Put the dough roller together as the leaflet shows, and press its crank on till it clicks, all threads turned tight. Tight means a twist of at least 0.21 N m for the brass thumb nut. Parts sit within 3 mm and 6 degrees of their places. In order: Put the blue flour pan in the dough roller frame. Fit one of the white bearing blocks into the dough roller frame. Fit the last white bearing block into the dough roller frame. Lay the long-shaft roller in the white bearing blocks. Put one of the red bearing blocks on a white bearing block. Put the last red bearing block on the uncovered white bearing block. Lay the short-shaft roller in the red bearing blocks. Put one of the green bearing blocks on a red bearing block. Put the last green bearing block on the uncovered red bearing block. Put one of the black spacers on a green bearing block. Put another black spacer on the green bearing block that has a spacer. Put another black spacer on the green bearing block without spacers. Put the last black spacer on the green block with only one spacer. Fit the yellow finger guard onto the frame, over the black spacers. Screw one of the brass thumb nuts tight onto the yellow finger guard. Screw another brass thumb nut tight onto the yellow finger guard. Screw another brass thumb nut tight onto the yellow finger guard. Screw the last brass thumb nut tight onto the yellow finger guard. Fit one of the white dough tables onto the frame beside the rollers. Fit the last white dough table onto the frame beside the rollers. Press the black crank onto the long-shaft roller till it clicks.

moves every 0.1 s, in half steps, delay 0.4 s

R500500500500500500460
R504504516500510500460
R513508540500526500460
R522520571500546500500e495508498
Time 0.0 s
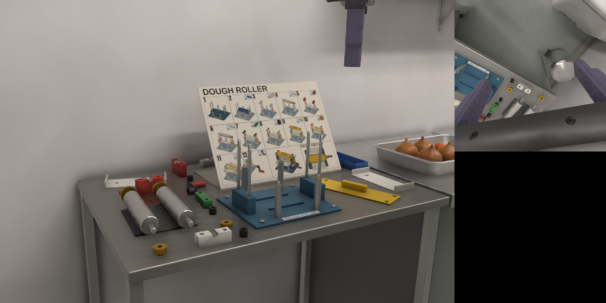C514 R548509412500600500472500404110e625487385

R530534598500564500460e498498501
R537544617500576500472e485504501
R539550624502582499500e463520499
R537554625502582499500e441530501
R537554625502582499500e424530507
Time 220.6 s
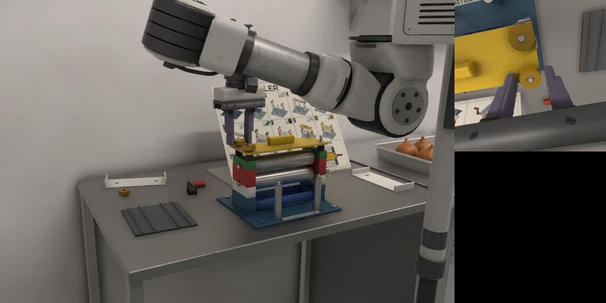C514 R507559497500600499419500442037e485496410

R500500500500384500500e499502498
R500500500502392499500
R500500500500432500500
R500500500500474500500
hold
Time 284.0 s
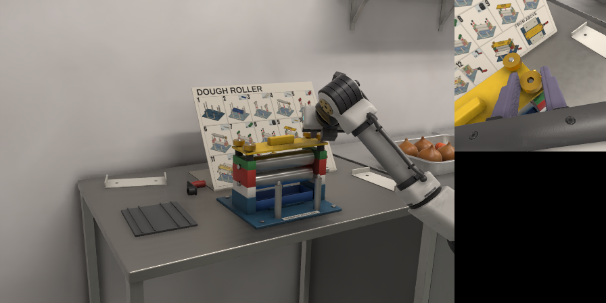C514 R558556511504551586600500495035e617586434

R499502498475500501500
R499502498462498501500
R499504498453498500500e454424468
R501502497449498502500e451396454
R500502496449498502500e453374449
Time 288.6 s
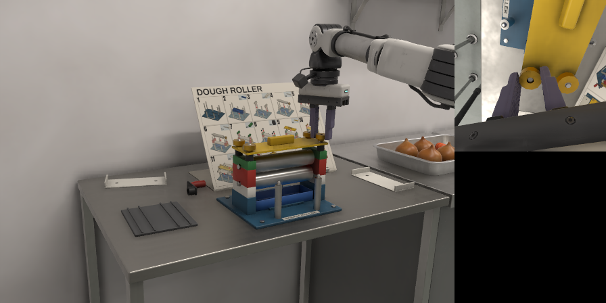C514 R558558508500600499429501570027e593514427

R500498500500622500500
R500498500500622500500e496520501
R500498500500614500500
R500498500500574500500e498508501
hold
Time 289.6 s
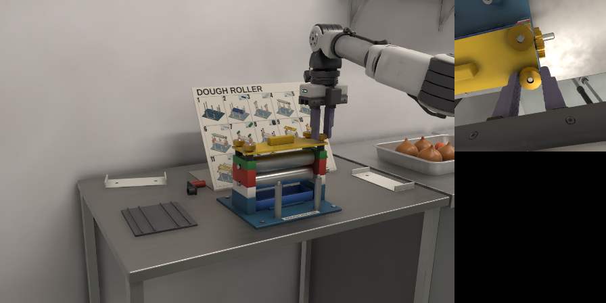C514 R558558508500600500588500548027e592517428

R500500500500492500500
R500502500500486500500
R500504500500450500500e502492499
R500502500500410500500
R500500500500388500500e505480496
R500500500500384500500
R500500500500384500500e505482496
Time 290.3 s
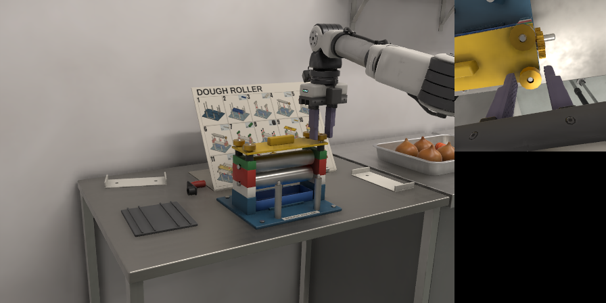C514 R558558508500600500585500553037e592517428

R500500500500386500500
R499500498500386500500e506476498
R500500500502384499500
R500498500500384500500e506476498
R500500500500386500500
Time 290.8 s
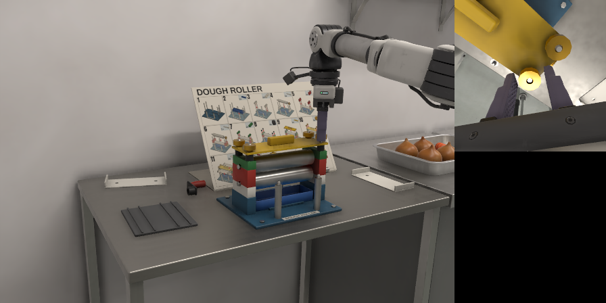C514 R558559509500600500508500600037e593513427

R500500500500386500500e506474500
R500500500500384500500
R500498500500384500500e507472502
R500500500500384500500
R500500500500386500500e507472502
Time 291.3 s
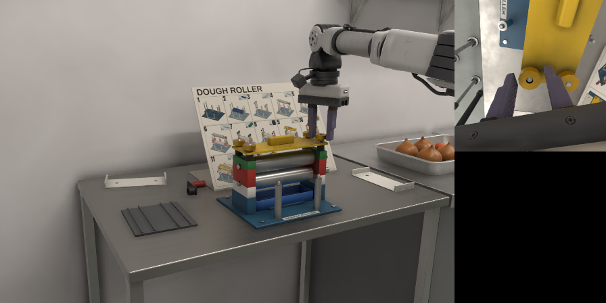C514 R558558508500600500418500557037e594508427

R501500502500386500500
R500500500500384500500e508470504
R500500500500384500500
R500500500500384500500e502496499
R500500500502386499500
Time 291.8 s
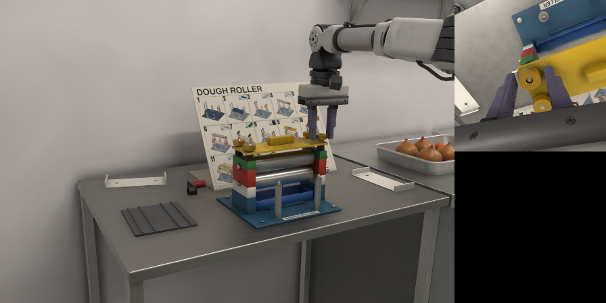C514 R558559508500600500409500458037e596501427

R500500500502386499500
R500500500500384500500e500500500
R500500500500384500500
R500500500500386500500e498504501
R500500500500384500500e499506498
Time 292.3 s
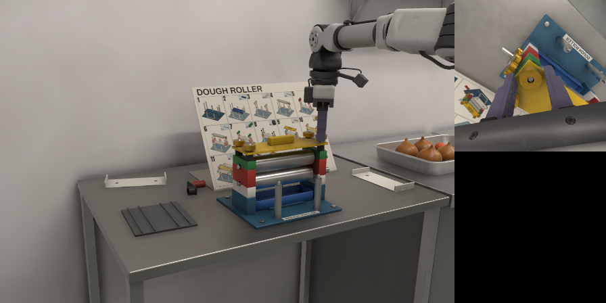C514 R558559508500600500491500400037e597497428

R500500500500384500500
R500500500500384500500
R500498500500392500500e508468505
R500500500500432500500
R500500500500474500500
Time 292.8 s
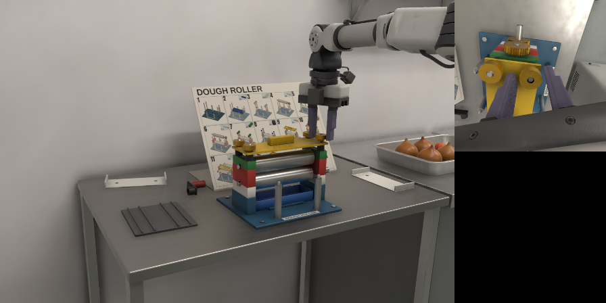C514 R558559508500600500581500442037e597497428

hold
hold
R500500500500504500463
R500500500500506500500
R500500500500508500500
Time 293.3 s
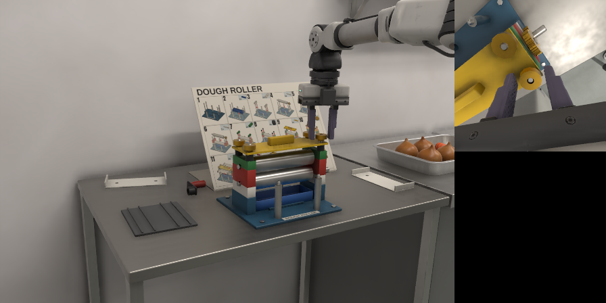C514 R558559508500600500599500511037e598492429

R500500500500516500500
R500500500500554500500
R500500500500594500500e493526494
R500500500500618500500
R497500499500622500500e493528494
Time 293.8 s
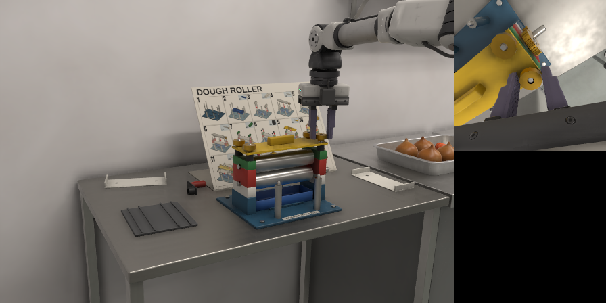C514 R558559508500600500600500507025e598493429

R497500499500622500500
R497500499500622500500e492530496
R498500501500624500500
R498500501500624500500e493528498
R498500501500622500500
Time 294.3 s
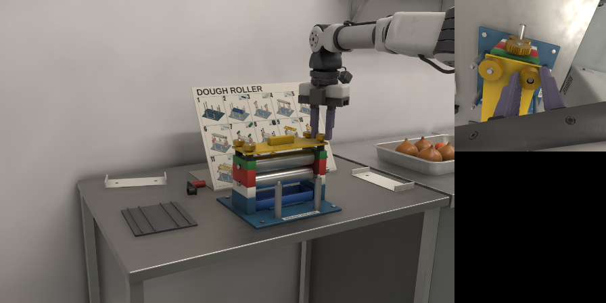C514 R558559508500600500574499433025e596499427

R498500501500622500500e496520500
R498500501500624500500
R498500501500624500500e494522502
R498500501500622500500
R498500501500622500500e496516501
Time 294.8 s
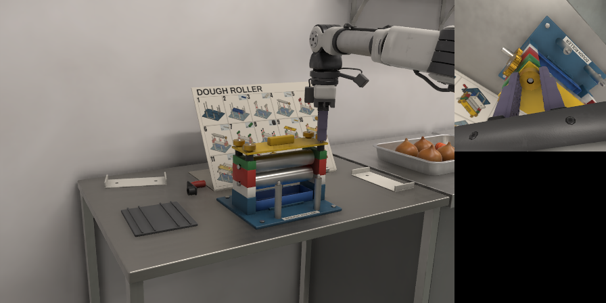C514 R558559508500600499474500404025e595507427

R499500503500624500500
R499500503500624500500e496518501
R499500503500622500500
R501500502500622500500e502492499
R501500502500624500500e504478499
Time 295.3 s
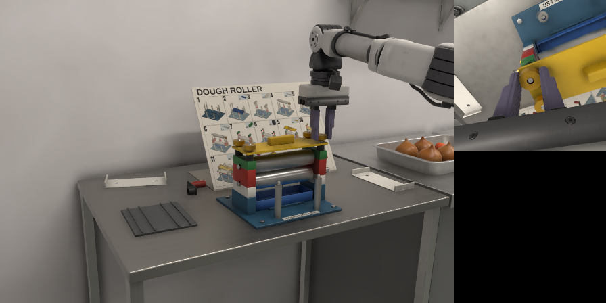C514 R558559508500600500402500481025e593513427

R501498502500624500500
R501498502500624500500e498508501
R501498502500622500500
R501498502500622500500e502490499
R500498500500624500500e504480499
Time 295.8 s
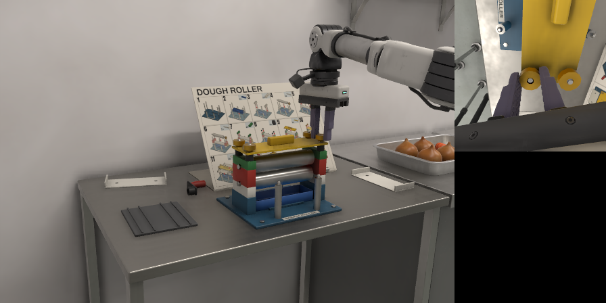C514 R558559508500600500439500579025e593514427

R500498500500624500500
R500498500500614500500e498510501
R500498500500574500500
hold
hold
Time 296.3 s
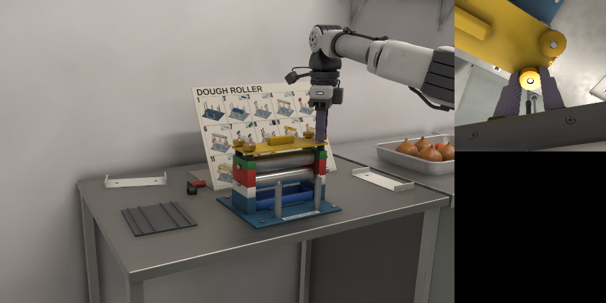C514 R558559508500600500544500590025e593514427

R500498500500500500500
R500498500500500500512
R500498500500498500500
R499498498500494500500
R499500498500492500500
R500502500500486500500
R501502502500450500500
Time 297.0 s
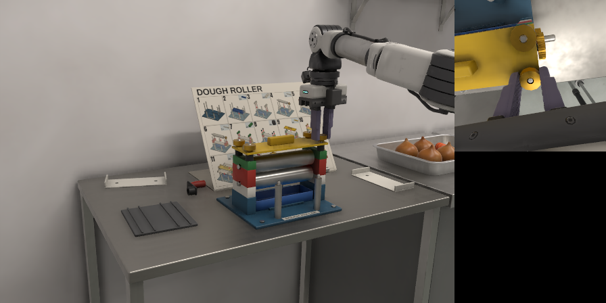C514 R558559509500600500585500553025e593515427

R500502500500410500500e504482499
R502500499500388500500
R502498499500384500500e504480499
R500500500500384500500
R500502500500384500500e504476500
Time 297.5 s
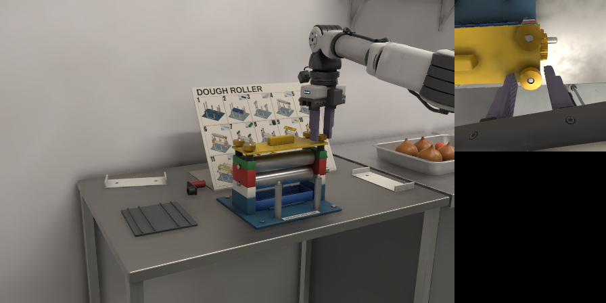C514 R558559508500600500574500568037e593515427

R500500500500384500500
R500498500500384500500e506472500
R500500500500384500500
R500500500500384500500e505474502
R500500500500384500500
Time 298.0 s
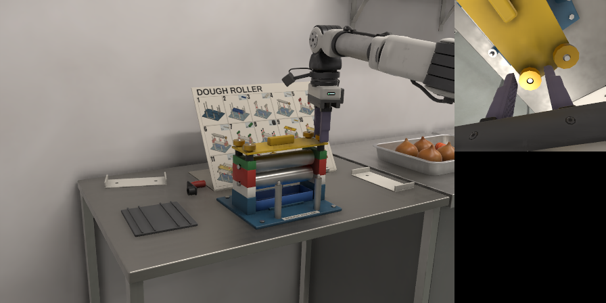C514 R558559508500600500480500598037e594510427

R500500500500384500500e507472502
R500500500500384500500
R500498500500386500500e508468504
R500500500500386500500
R498500501501384502500
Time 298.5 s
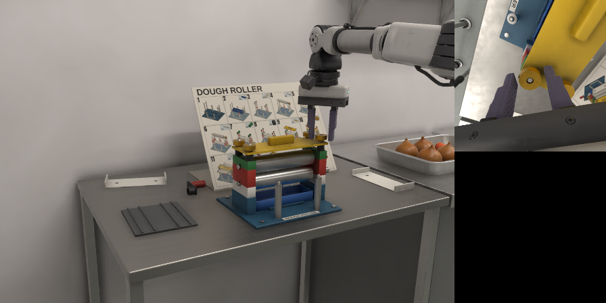C514 R558559508500600499405500532037e595504427

R500500500502384499500e502498499
R500500500502384499500
R500500500500384500500
R500500500500384500500e499500503
R500498500500384500500
